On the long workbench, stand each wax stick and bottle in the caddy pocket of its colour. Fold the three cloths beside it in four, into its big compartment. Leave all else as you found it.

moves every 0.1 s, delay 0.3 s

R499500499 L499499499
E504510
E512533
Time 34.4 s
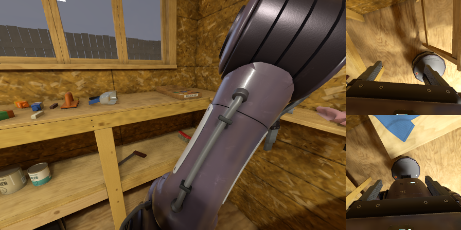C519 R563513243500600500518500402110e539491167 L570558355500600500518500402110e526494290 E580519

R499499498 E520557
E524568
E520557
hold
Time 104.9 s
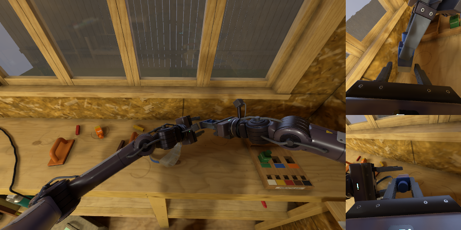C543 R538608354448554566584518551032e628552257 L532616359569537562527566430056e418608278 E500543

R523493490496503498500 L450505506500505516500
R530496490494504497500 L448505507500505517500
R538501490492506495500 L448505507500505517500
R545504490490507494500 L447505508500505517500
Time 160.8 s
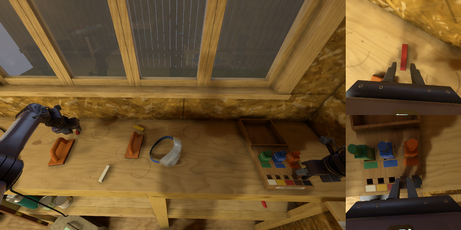C543 R636643314500597526600500498016e632551225 L357655382483590540592500540034e394578284 E500543

R499503499 L500503499
hold
hold
R500499498
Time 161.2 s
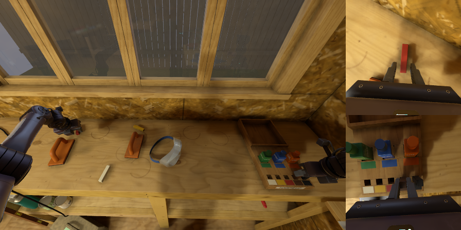C543 R636646314500597526600500498016e632551226 L357658383483590540592500540034e397578288 E500543

hold
hold
hold
L501499498
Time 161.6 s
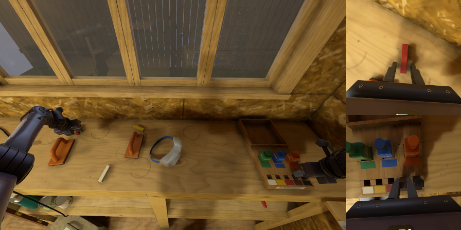C543 R636646314500597526600500498016e632551226 L356659383483590540592500540034e398578288 E500543

R499499499500500500508 L501499498500500500497
hold
hold
R500499499
L500499497500500500497
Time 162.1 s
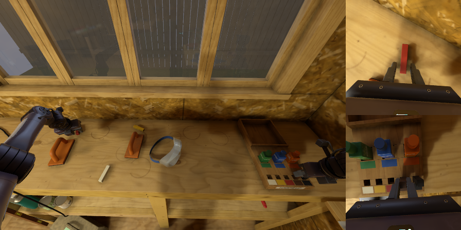C543 R636646314500597526600500498016e632551226 L357659383483590540592500540034e398578288 E500543

hold
L501499498500500500497
hold
L501498498500500500497
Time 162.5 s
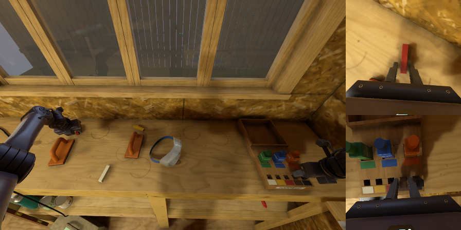C543 R636646314500597526600500498024e632551226 L356659383483590540592500540028e398578289 E500543

hold
L501499497501500500497
hold
L500499497500500500497
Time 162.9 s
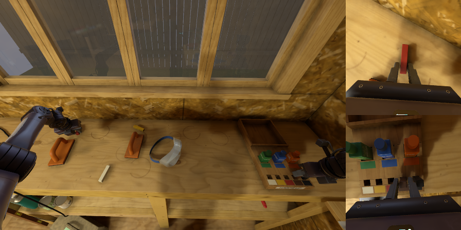C543 R636646314500597526600500498024e632551226 L356659384483590540592500540022e399577289 E500543

hold
L501499498500500500497
hold
hold
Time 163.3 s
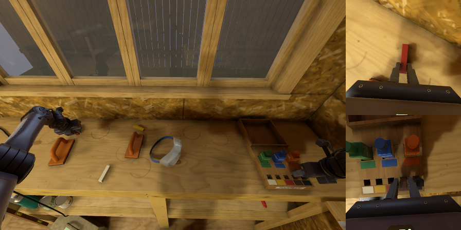C543 R636646314500597526600500498024e632551226 L357659384483590540592500540016e398578289 E500543

L500499497500500500497
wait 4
L501499497
L501499496
hold
hold
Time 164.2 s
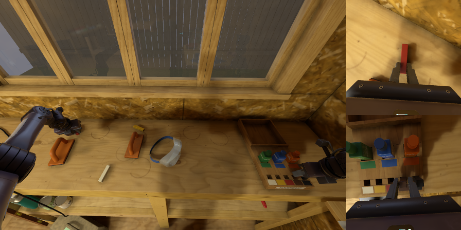C543 R636646314500597526600500498024e632551226 L356659383483590540592500540015e399577289 E500543

hold
L501496497
R500499499 L501492497
R500497499 L501486496
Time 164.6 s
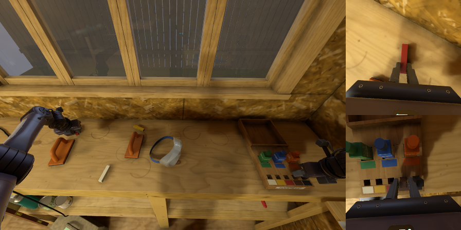C543 R636646314500597526600500498024e632551226 L356659383483590540592500540015e398578288 E500543

R499495499 L500479495501500499500
R499494498 L500471493502500499500
R499494498 L500464490503500499500e479493479
R499493499 L502461487504500499500e478492476
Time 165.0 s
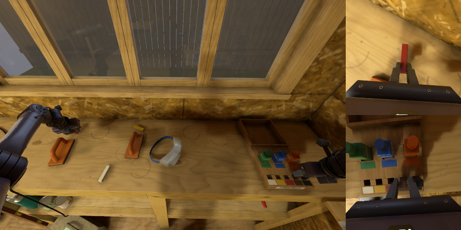C543 R636646314500597526600500498024e632551226 L357655382483590540592500540015e395578285 E500543

R499492499 L504460486505501499500e479490475
R500490499 L509463487505503499500e483493475
R499489499 L517468488506505499500e485494476
R498489500e501504501 L527477490506507498500
